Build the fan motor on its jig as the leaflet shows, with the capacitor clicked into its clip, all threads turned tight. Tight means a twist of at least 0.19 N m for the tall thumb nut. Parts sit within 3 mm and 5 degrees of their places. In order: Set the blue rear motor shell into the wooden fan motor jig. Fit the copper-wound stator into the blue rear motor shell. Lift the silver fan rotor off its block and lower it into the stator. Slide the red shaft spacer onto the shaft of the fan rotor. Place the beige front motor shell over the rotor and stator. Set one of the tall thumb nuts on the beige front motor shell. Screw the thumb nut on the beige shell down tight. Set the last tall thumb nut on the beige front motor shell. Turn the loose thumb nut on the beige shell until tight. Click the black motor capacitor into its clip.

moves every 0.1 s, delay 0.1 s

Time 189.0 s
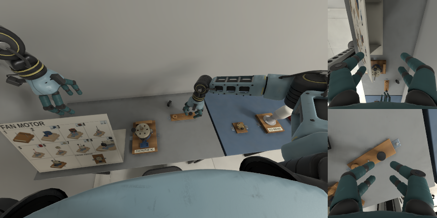C558 R537645332497600492592500460032t518476631i519524631m481525631r481476631e595557296 L405586310500600500489500599077t518547631i519453631m481453631r481546631e370540242 E492557

R501509503
R501513504
R501514503
R501514501
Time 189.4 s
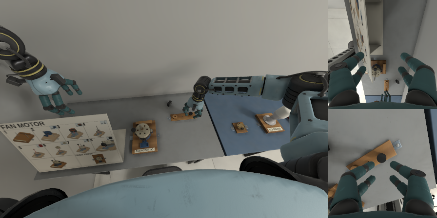C558 R537648333497600492592500460032t518476631i519524631m481525631r481476631e594559297 L405586310500600500489500599077t518547631i519453631m481453631r481546631e370540242 E492557

R500514500
R500512499
R500511499
hold
